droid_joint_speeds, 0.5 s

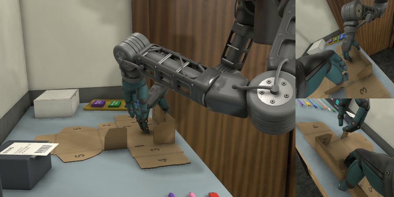R joints 12 16 -43 114 14 -82 15, 408 -3 22, -13 -6 -99, 81 56 -14, 63, tips 15 8 124, 21 89 125, 4 82 125, -12 79 122. L joints 21 36 -27 110 72 -82 -31, 442 137 100, -15 -4 -99, -30 95 0, 11, tips 16 -39 120, 20 -62 123, 4 -67 124, -13 -68 122. Torso joints 418. Base. Camera 366 1053 349, 6 -97 -21, -100 -6 -2

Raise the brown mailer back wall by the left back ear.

[0.00, 0.00, 0.00, 0.00, 0.00, 0.00, 0.00, 0.37, 0.000, 0.000, 0.000, 0.000, 0.000, 0.000, 0.000, 0.000, 0.000, 0.000, 0.000, 0.000, 0.16, -0.11, -0.04, -0.54, 0.05, 0.05, -0.36, 0.91, -0.001, 0.000, 0.004, 0.000, 0.012, 0.002, 0.000, 0.013, 0.002, 0.000, 0.018, 0.000, 0.000, 0.000, 0.000, 0.000]
